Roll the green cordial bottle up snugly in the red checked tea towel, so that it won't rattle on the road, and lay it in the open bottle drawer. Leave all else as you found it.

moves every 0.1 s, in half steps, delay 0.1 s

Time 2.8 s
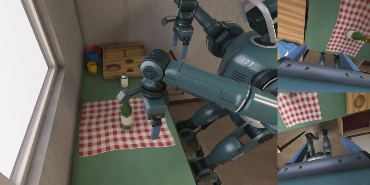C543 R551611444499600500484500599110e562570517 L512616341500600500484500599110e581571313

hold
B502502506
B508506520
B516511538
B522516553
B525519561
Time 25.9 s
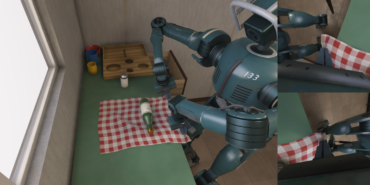C543 R547680433532595503594468514002e532605504 L560681377531595506406532486002e566587315

R503500503
hold
hold
R491486502503498503500 L489482493498500501500
R480470501502498506500e501480502 L477462491497500505500
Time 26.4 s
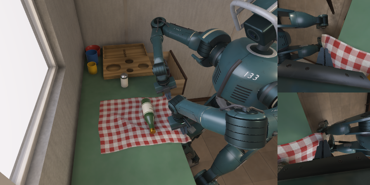C543 R547680433533594503593467514002e532605504 L560681377532595505406533486002e566587315

R470454499501500507500 L463446490498500507500
R463444497499500508500 L455438491498500507500
R455440496499500508500 L446436488496502508500
R448442494499500508500 L439438486495502510500
R440448494501500510500 L432444487498500510500
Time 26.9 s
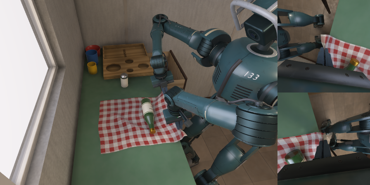C543 R539668432526596502595474514002e533601505 L550668375526596505405526486002e569581314

R435454495501500510500 L426454487498500510500e502482514
R431464493501500510500 L422466485496500511500
R425472492499500511500 L419476485495500512500
R423484492500500513500 L419490485496500514500
R421496491500500513500e483484477 L420502484498500513500
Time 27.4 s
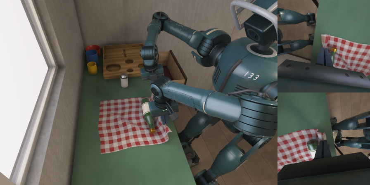C543 R520657429517599500598484514002e531597501 L529657372516599503402516485002e568578319

R423512492500500513500 L423514484498500513500
R427524494499500514500 L427524486496500514500
R439536496499500514500 L436534486494500515500
R451544497500500516500 L447544487494500515500
R462552498500500516500 L461550488496500514500
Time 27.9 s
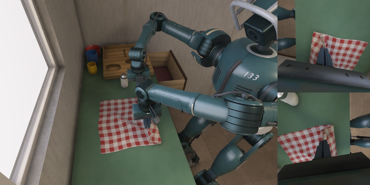C543 R503662427505600499599495514002e527597497 L511663370505600501401505485002e564586324

R474556501500500516500 L474554491497500515500
R490554503500500516500 L488554492496500517500
R501548504500500516500 L499548493494500515500e500500500
R510540505499500514500 L509538495494500515500
R514530507499500514514 L512530495496500514514
